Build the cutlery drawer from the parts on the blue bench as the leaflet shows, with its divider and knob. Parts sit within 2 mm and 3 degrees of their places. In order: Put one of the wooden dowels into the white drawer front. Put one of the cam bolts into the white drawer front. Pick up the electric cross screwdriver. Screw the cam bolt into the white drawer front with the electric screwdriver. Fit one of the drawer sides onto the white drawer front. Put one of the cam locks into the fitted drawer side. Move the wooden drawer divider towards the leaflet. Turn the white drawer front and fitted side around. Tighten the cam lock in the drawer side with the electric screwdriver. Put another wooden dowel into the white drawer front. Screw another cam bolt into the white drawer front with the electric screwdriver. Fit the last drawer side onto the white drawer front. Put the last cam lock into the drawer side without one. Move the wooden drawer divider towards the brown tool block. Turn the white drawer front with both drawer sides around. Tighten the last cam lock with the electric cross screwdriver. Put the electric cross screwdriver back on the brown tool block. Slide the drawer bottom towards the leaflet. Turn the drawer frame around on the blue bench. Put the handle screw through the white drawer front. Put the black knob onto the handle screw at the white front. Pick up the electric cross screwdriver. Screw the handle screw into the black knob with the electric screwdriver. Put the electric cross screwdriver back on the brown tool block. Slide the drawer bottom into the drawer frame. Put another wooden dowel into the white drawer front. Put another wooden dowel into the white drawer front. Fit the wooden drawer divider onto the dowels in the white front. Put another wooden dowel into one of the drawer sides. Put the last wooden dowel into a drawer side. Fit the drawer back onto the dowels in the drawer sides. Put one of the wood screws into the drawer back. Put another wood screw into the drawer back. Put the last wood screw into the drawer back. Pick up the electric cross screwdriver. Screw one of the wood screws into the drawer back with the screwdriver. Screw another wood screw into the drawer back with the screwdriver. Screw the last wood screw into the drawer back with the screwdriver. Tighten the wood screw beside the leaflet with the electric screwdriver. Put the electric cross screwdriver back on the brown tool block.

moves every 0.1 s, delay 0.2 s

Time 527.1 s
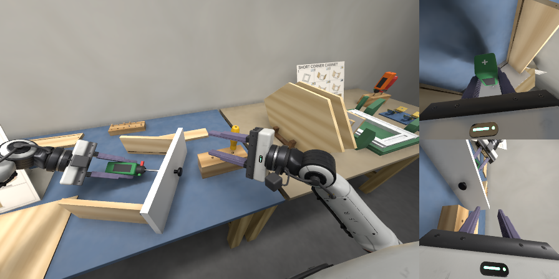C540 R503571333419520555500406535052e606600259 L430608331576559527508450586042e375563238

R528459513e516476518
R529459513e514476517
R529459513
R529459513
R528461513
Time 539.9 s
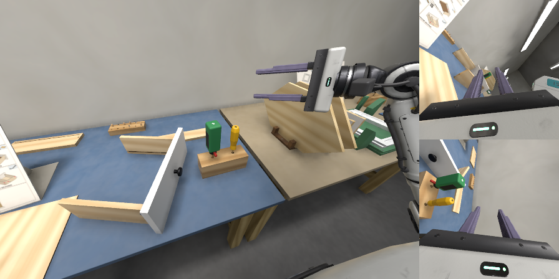C540 R533537352419520555500406535052e617580274 L363577251552478583509405469036e381553158

L478530462495485493500e519511482
L481533461493486494500e519508483
L483535461492486494500
L486537461490487495500e520508485
R500500500 L489539461489488496500e519511487
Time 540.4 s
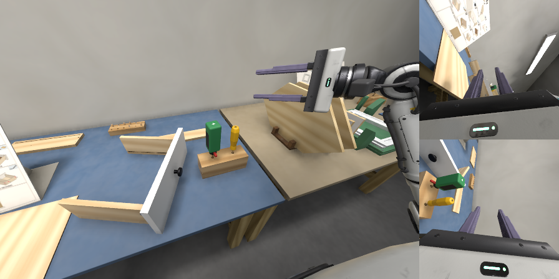C540 R533538352419520555500406535052e617580274 L351594230523482596503402481036e391558149

L492542469489490497500e517514491
L494545483490492497500e513518497
L496539500492494498500e511522500
L499528514e509523503
L500516516e506517504
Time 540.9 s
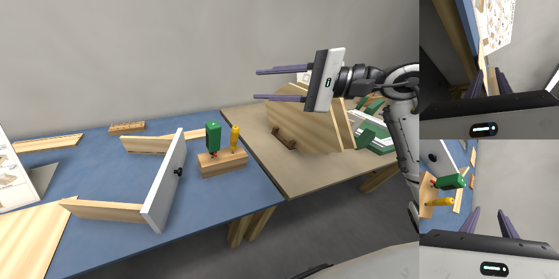C540 R533538352419520555500406535052e617580274 L347617217505499600499400499036e399567145

L500506508
hold
hold
hold
hold
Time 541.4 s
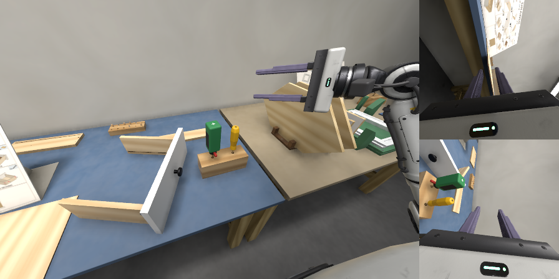C540 R533538352419520555500406535052e617580274 L347620221504500600500400500036e401572146

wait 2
L500500510
L501501520
L501500526e500506503
L501500527e501508503
L500500525e501507503
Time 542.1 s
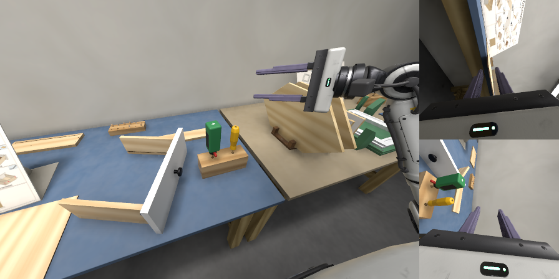C540 R533538352419520555500406535052e617580274 L347621229504500600500400500036e400573147

L500500521e500506503
L500500515
L501501510
L500500505
L500499502
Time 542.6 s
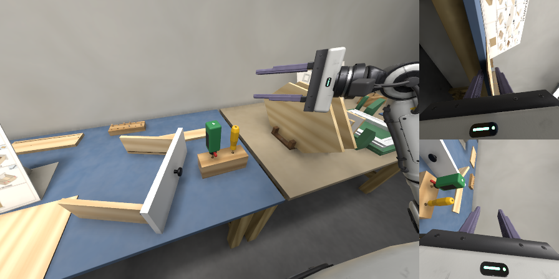C540 R533538352419520555500406535052e617580274 L347621239504500600500400500036e400576148

L500500500
L500500500500500501464
hold
L500500500
hold
hold
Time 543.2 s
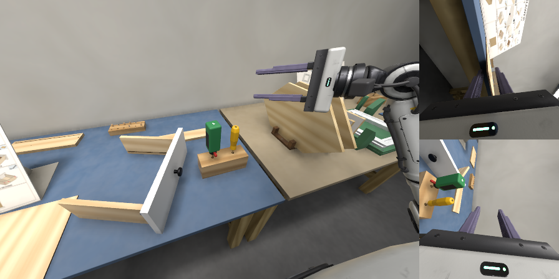C540 R533538352419520555500406535052e617580274 L347620240504500600501400500021e400576148

hold
hold
L500500500500500500500
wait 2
R496488499502501496492 L500489500
R492476497504502492500 L500479500
R493474496504503491500 L500477501
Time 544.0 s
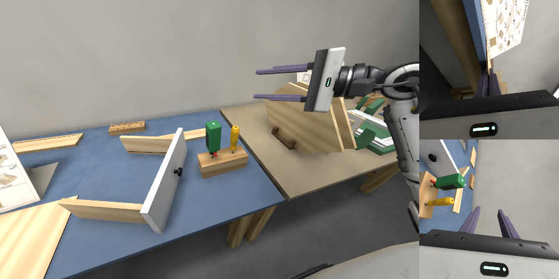C540 R532536352420521556498406534052e618577275 L347619239504501600500400501004e400574147

R494478497503502492500 L501481501e504500497
R493479497503501493500e510459503 L500483501
R495479498503502494500e505467505 L499486500
R496479498504502494500e493480516 L499485501
R494477498504501492500e481493531 L497483504501501500500
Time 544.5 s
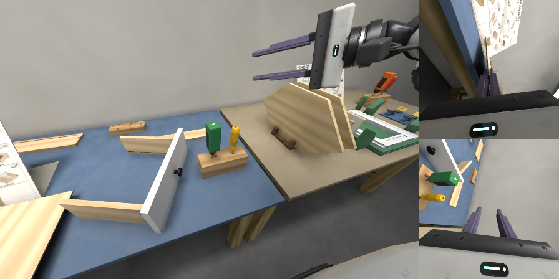C540 R529524351426530561485405528044e624555279 L347610240504501600501400501004e401569144

R493475498503501491500e471493540 L496480507502502501500
R491475497503502491500e467489540 L495479508502503501500
R487479495504502489500e467480535 L492471511502503502500
R483487493505502485500e472473528 L489462515501504503500
R479503492505502483500e477476519 L488457518501504503500e491492505
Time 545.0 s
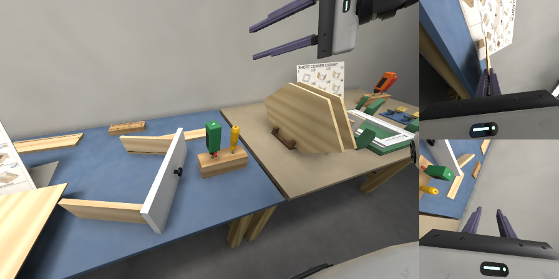C540 R524511349434539565468408523044e609548298 L344599244508502600504400501004e398564145

R475522491505502483500 L488457518501504504500e482482509
R472534490504501483500 L487456518502505504500e479470511
R471540490503500483500 L488457519501505503500
R470541489503500483500 L487456518501504503500e481478515
R470541488503500482500e473487513 L487456518502504504500
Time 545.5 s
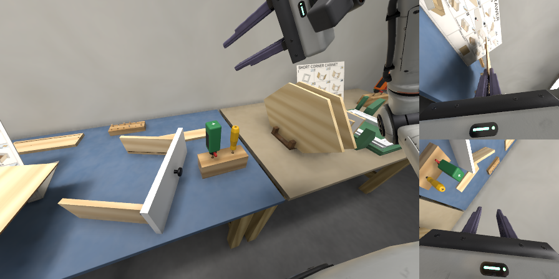C540 R510523344451553570440422517044e596540308 L338575254517504598512401502004e388551150

R470541489502500482500e471479510 L487456518502504504500e484484519
R470541489501499482500e470477509 L487456518502504503500e483482521
R471541488500498482500e467472506 L488457519501505503500e483488523
R471541488500499482500e463468504 L490458522502505504500e482496525
R471541488499498482500e457468501 L497466529502505504500e484499526
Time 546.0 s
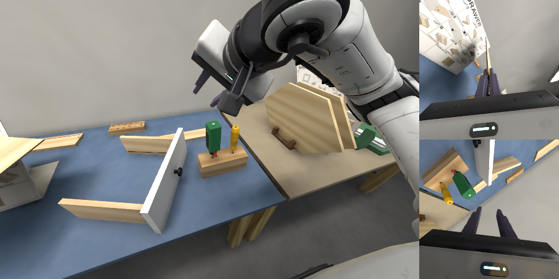C540 R493546338471563572417446514044e579529313 L331552264527508596520402502004e378541161

R471541488499498482500e452475500 L506477537502506504500e485501527
R471541488498498482500e447480497 L515492540502506504500
R471541488497498482500e445487495 L521505540503505504500
R471539488497497482500e445491491 L524513538502505503500
R472539488497497483500e445502490 L526516538501506503500
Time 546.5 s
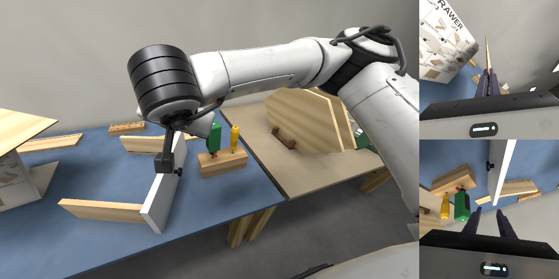C540 R477569332494571570403479513044e551516313 L336544283536510593529404499004e371541174

R476533490497498486500 L526517538501506503500
R482525492498498490500 L526516538501505503500
R490513495499498495500 L526515538501505503500
R497504498 L526516537501506503500
L522514532502505502500
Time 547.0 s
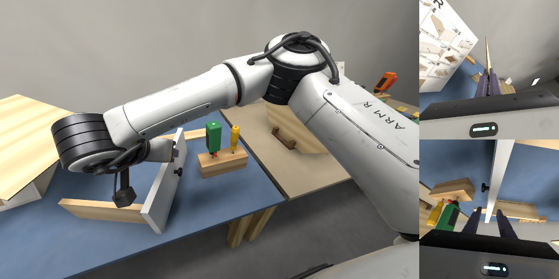C540 R466584328509574567401503510044e529519309 L350553305544512589536407495004e367543185

R500500500500500500500 L516510525502503501500
L509505514501502500500
L504501505
hold
hold
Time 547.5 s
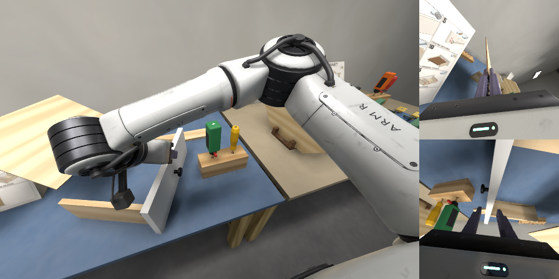C540 R466584328509574567401503510044e529519308 L358559316549513586539408492004e365544194

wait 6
R500500501
hold
hold
hold
R501507506
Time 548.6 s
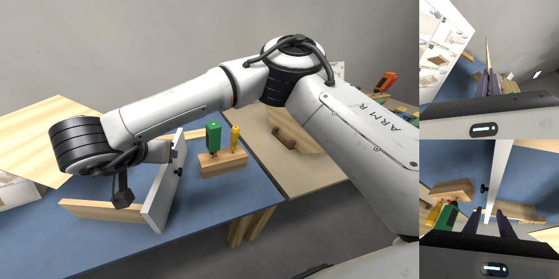C540 R465584328509574567401503510044e529519309 L358558316549513586539408492004e365544194

R502515513
R503520518499500500500
R503521519
R502520517
R502517515
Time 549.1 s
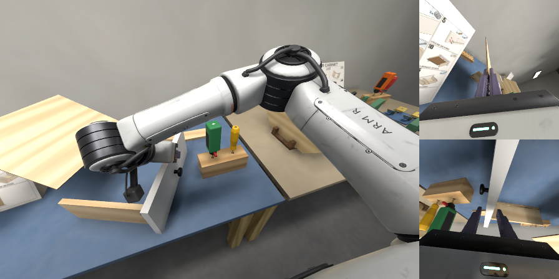C540 R467592335509575566401503510044e531524311 L358558316549513586539408492004e365544194

R502513511500499500500
R501508507
R501503503
R500501501
hold
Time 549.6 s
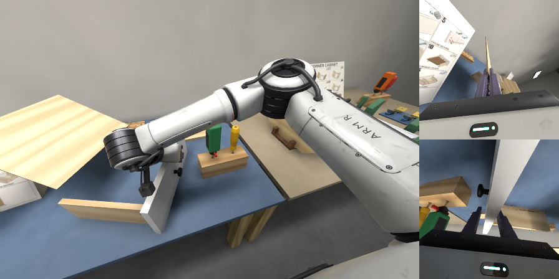C540 R467598340509575566400503509044e532527312 L358558316549513586539408492004e365544194

R500500500500500500460
R500500500500500500460
R500500500500500500460
R500500500500500500468
hold
hold
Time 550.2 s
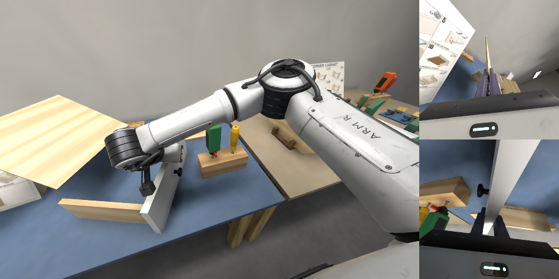C540 R467598341509575566401503509019e532527312 L358558316549513586539408492004e365544194

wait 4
R500492500
R500484500
R500476500
R499474499
R499473498
R499477498
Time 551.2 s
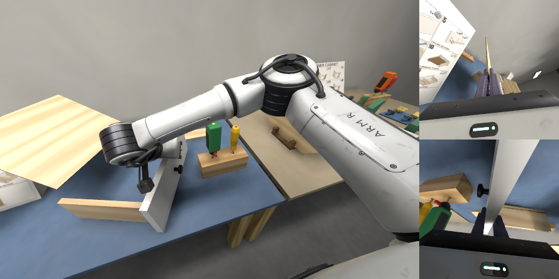C540 R468593341510574566401506509019e532524311 L358558316549513586539408492004e365544194

R499485499
hold
hold
R499497498499500503500
hold
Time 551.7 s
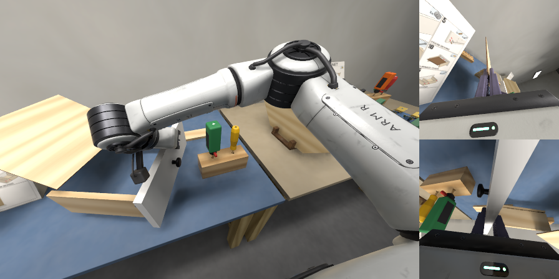C540 R468586341510574567401505509019e533521311 L358559316549513586539408492004e365544194

R499497498498500504500
B493500500
B481500500
L501497497501500499500 B466500500
R500495496 B454500499
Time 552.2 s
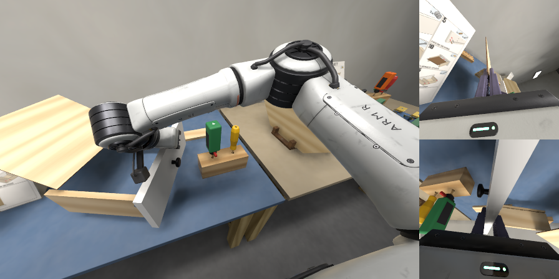C540 R468586340509575566401504509019e535521309 L358559316549513586539408493004e366544192

B446500499
B442500499
B440500499
B442500499
B448500500
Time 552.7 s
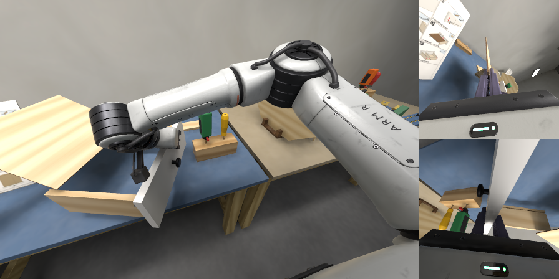C540 R467586340509575566400504509019e535521308 L358559316549513586539408493004e366544191

B458500500
B469500500
B482500500
hold
hold
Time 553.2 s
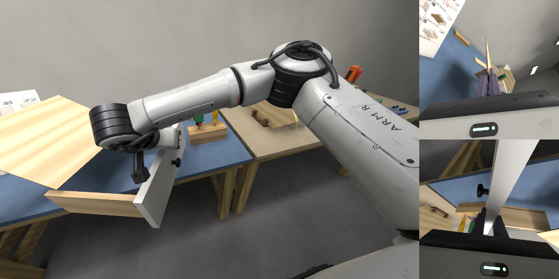C540 R467586340509574566400503509019e534521311 L358558316549513586539408492004e365544194

R500498500 L494491496501495499500 B500500500
L488479489501489499500
L483473483501485499500
L479477482501485499500
L475487479501485499500
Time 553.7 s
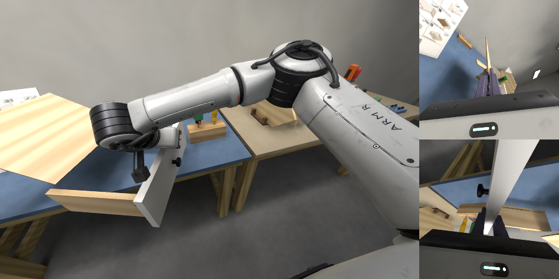C540 R468586341509574566401504509019e534521311 L354553313538514591539408498004e367543185

L472494475501485499500
L471498472501485499500
L471500473501484499500
L474507476501484499500e514490476
L477514479502485500500e512491481
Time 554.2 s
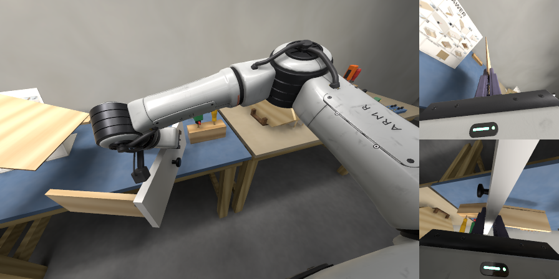C540 R468586341509575566400504509019e534521311 L339549301508514599538408510004e374539168

L481518483501487500500
L486517487500490500500
L494509493501495500500
L499502497
hold
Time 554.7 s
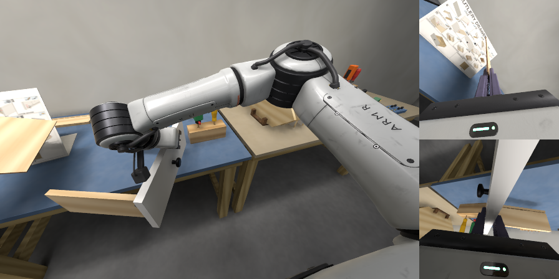C540 R468586340509575566400504509019e534521311 L328558291482514597535408519004e378538161

hold
L501497500502499500500
hold
R505498496499500504500 L506499503501503500500
R515499492500502507500 L514503509501509500500
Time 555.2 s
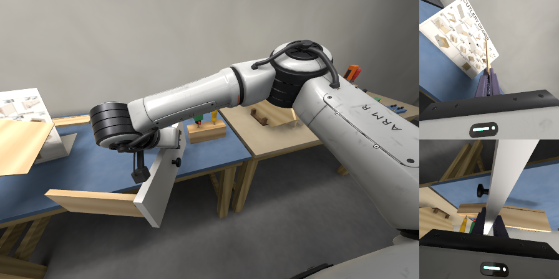C540 R468586340509575566400504509019e534521311 L328558291482513597534408519004e378538161

R525501488500503509500 L523505516501512500500
R532502486499504510500 L527506520501514500500
R535503485499504510500 L530508521501515500500
R535503485499505510500 L529508520502516500500
R531503486499505510500 L529508520502516500500
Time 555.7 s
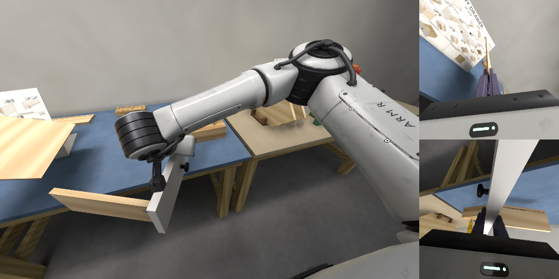C540 R480588336502574567401491513019e549522314 L338562299503514599538408512004e373540169

R526502489499504509500 L529508520501515500500
R517501492499502506500 L529509520501515499500
R507499495499501503500 L529508519501516499500
L526508517501514499500
L523506515502512499500
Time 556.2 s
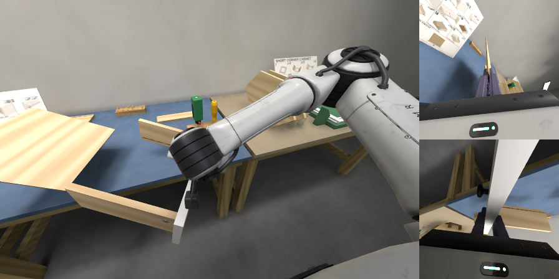C540 R493590330497573568404479519019e561524315 L355567310534514593540408499004e367543184

L516503510502508499500
L507501504501503499500
hold
L500498499501500499500
L500498499501501499500
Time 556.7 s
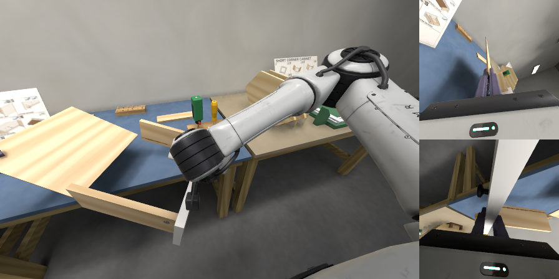C540 R493590330498573568404480519019e561524315 L363570316548514587539408493004e365545192

hold
hold
hold
R500497498500500504500
L501497499
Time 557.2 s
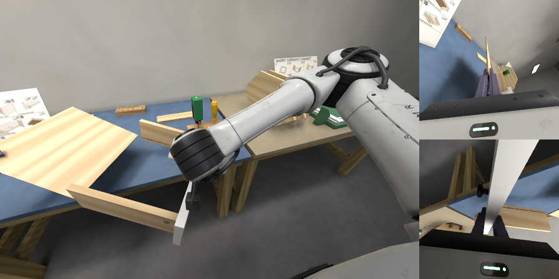C540 R493590330498573568404480519019e561524315 L363570315549514586539408493004e365545192

L501497498
R499497498499500502500
hold
hold
hold
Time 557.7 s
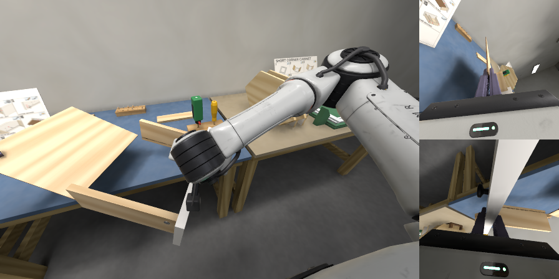C540 R493590330498573568404480519019e561524315 L363570315549514586539408493004e366545192

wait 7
L504501499501500498500
L508504499
L509504498
L508501498500501498500
L505500498
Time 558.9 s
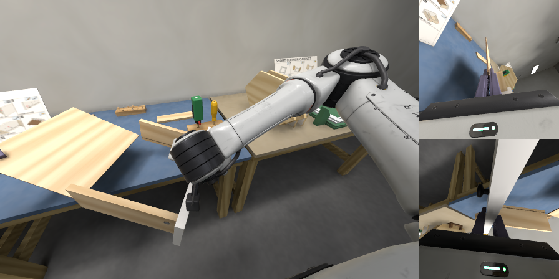C540 R493590330498573568404479519019e561524315 L365571315549513586538408493004e366545191

L504498499
L503497499
L503496499
L503496499
L503496500
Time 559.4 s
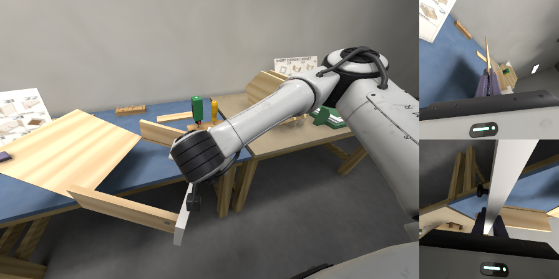C540 R493590330498573568404480519019e561524315 L367572314549514586538408493004e366545190

L503495500
L503495499
R499497498 L503495499
hold
L502496500
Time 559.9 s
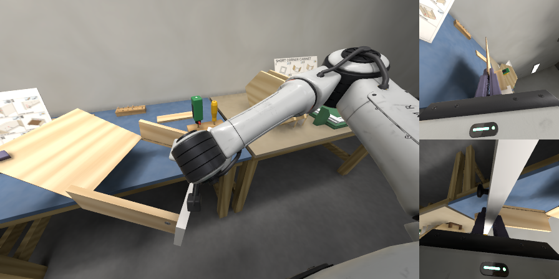C540 R493590330497573568404480518019e561524315 L368571314549515586539408494004e366545190

L502496500
hold
L502497500502500497500
hold
hold
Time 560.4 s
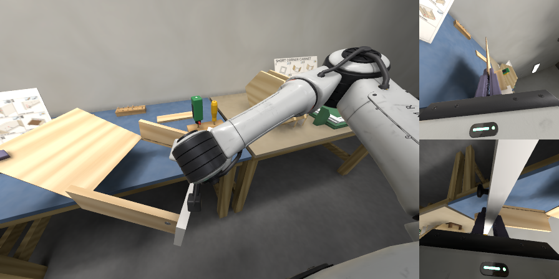C540 R493590330497573568404479518019e561524315 L368570314549515586539408493004e366545189

L502499500
L501501501502500497500
L501502502503500497500
L500502502
L500502501503500498500
